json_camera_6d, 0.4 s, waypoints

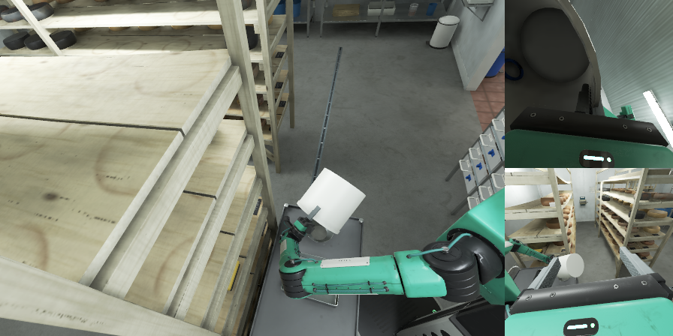R 882 -235 698, -86 -11 50, 34 -85 40, 110. L 300 188 1129, 62 -77 -15, -52 -26 -82, 3. Camera 2190, -14 -61 -78
{"right": {"position": [0.882, -0.235, 0.698], "rotation": [-0.376, -0.517, -0.769, 0.341, -0.849, 0.404], "gripper": 0.110}, "left": {"position": [0.300, 0.188, 1.129], "rotation": [-0.592, -0.580, 0.560, -0.516, -0.261, -0.816], "gripper": 0.003}}

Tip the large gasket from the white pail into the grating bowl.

{"right": {"position": [0.881, -0.234, 0.697], "rotation": [-0.375, -0.516, -0.770, 0.341, -0.849, 0.403], "gripper": 0.110}, "left": {"position": [0.283, 0.208, 1.130], "rotation": [-0.592, -0.581, 0.559, -0.590, -0.160, -0.792], "gripper": 0.000}}
